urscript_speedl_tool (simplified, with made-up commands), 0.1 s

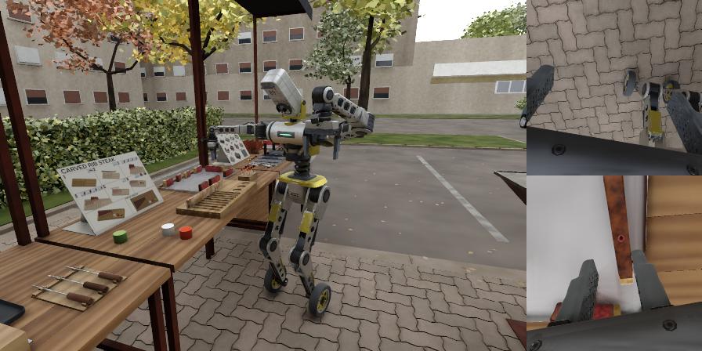R -365 409 2052, 1 100 0, 16 0 99, 34. L 207 195 1032, 0 100 0, -76 0 65, 110. Base. Camera 518, 0 26 97, 100 1 0

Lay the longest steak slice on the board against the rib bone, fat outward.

right: speedl(in_tool([0.005, 0.026, 0.062, 0.02, -0.02, 0.19]), a=5)
right: rq_move(177)
left: speedl(in_tool([0.000, 0.000, 0.000, 0.00, 0.00, 0.00]), a=5)
left: rq_move(0)
set_base([0.000, 0.000, 0.00])
